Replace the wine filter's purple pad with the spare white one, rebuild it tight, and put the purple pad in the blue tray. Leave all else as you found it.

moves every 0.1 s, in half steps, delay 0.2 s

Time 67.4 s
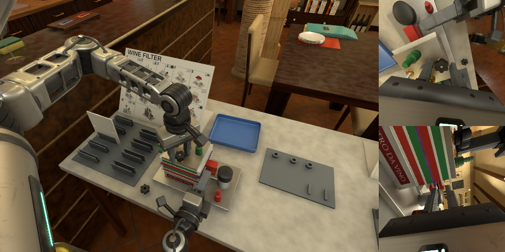C544 R510641343541500591500400500021e488633221 L488629350500600500406500467039e426563385

L500500500500606500500
L500500500500606500500
L500500500500608500500
L500500500500608498500e500494500
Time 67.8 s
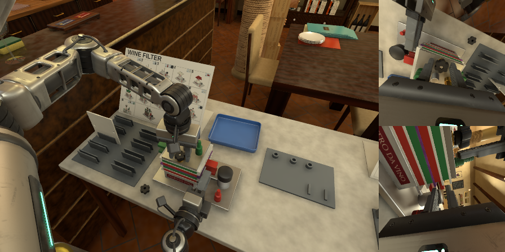C544 R510641343541500591500400500021e488633221 L488629350500600500411500545039e426563385

L500500500500606498500
L500500500500582500500
L500500500500540500500
L500500500500510500500
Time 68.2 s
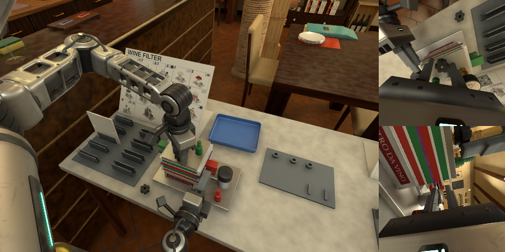C544 R510641343541500591500400500021e488633221 L488629350500600500469500595039e426562385

hold
L500500500500500500460
hold
hold
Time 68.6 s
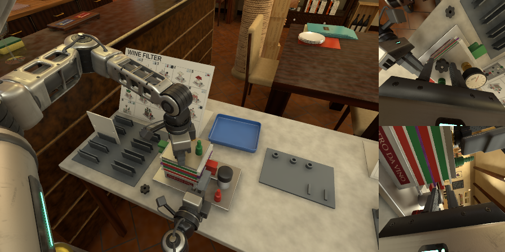C544 R510641343541500591500400500021e488633221 L488629350500600500478500598039e426562385

hold
L500500500500476500500
L500500500500432500500e502496500
L500500500500402500500
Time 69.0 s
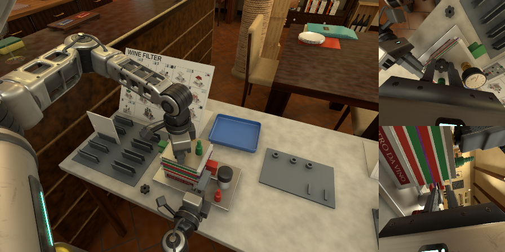C544 R510641343541500591500400500021e488633221 L488629350500600500476500597029e426562385

L500500500500394500500
L500500500500394500500
L500500500500394500500
L500500500500392500500e500500500
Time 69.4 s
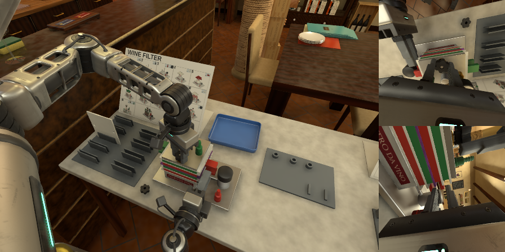C544 R510641343541500591500400500021e488634221 L488629350500600500419500558029e426563385

L500500500500392500500
L500500500500394500500
L500500500500394500500
L500500500500392500500e500500500
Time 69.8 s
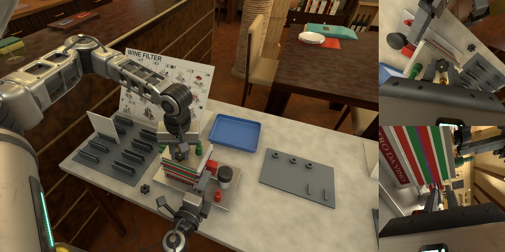C544 R510641343541500591500400500021e488633221 L488629350500600500402500482029e426564385

L500500500500392500500
L500500500500392500500
L498500500500394500500
L498500500500394500500e500498500
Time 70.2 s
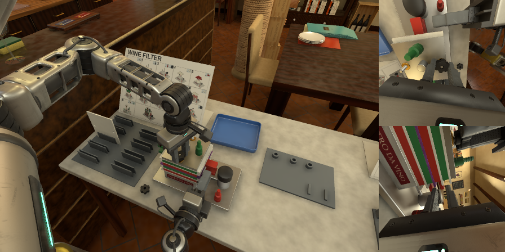C544 R510641343541500591500400500021e488633221 L488629350500600500445500416029e426564385

L498500500500392500500
L498500498500392500500
L498500498500394500500
L498500498500394500500
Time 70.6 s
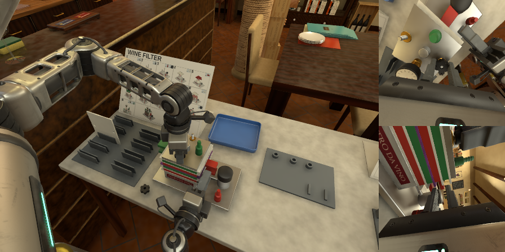C544 R510641343541500591500400500021e488633221 L488629350500600500522500403029e426565385

L498500498500392502500e500504500
L498500498500392502500
L500500498500394500500
L500500498500394500500e500504500
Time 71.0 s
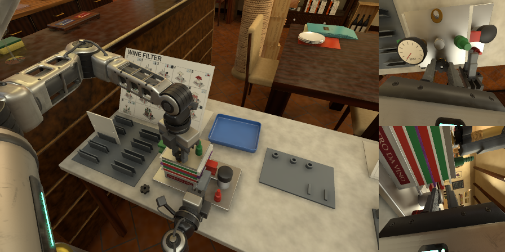C544 R510641343541500591500400500021e488633221 L488629350500600500586500449029e425566385

L500500498500394500500
L500500498500392500500
L500498498500392500500e500502500
L500500498500418500500
